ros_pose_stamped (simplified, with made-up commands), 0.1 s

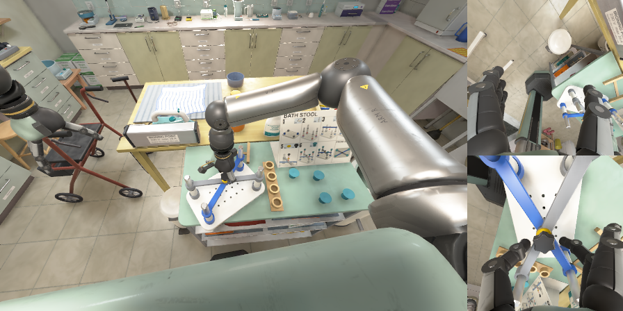R 462 -29 173, 0 0 -100, 88 47 0, 47, tips 0 -34 145, 23 96 135, 0 31 146, -23 99 132. L 517 429 365, -1 0 -100, 65 -76 -1, 126, tips 0 76 145, 23 -74 147, 0 -74 147, -23 -74 147. Base. Camera 129 -10 760, 59 -10 -80, -16 -99 0
right_pose: {position: {x: 0.4623, y: -0.0286, z: 0.1728}, orientation: {x: 0.515, y: 0.857, z: 0.000, w: 0.001}}
right_gripper: {position: 0.0475}
right_thumb: {thumb_x: 0.0000, thumb_y: -0.0339, thumb_z: 0.1448}
right_index: {index_x: 0.0230, index_y: 0.0960, index_z: 0.1348}
right_middle: {middle_x: 0.0000, middle_y: 0.0313, middle_z: 0.1461}
right_ring: {ring_x: -0.0230, ring_y: 0.0989, ring_z: 0.1324}
left_pose: {position: {x: 0.5166, y: 0.4293, z: 0.3650}, orientation: {x: -0.937, y: -0.349, z: 0.002, w: 0.002}}
left_gripper: {position: 0.1261}
left_thumb: {thumb_x: 0.0000, thumb_y: 0.0757, thumb_z: 0.1449}
left_index: {index_x: 0.0230, index_y: -0.0740, index_z: 0.1466}
left_middle: {middle_x: 0.0000, middle_y: -0.0740, middle_z: 0.1466}
left_ring: {ring_x: -0.0230, ring_y: -0.0740, ring_z: 0.1466}
base: {forward: 0.0000, left: 0.0000, turn_left: 0.000}

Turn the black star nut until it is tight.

right_pose: {position: {x: 0.4612, y: -0.0288, z: 0.1723}, orientation: {x: 0.315, y: 0.949, z: -0.001, w: 0.001}}
right_gripper: {position: 0.0472}
right_thumb: {thumb_x: 0.0000, thumb_y: -0.0332, thumb_z: 0.1446}
right_index: {index_x: 0.0230, index_y: 0.1015, index_z: 0.1298}
right_middle: {middle_x: 0.0000, middle_y: 0.0323, middle_z: 0.1461}
right_ring: {ring_x: -0.0230, ring_y: 0.1017, ring_z: 0.1304}
left_pose: {position: {x: 0.5166, y: 0.4292, z: 0.3651}, orientation: {x: -0.937, y: -0.349, z: 0.002, w: 0.002}}
base: {forward: -0.0001, left: -0.0001, turn_left: 0.000}
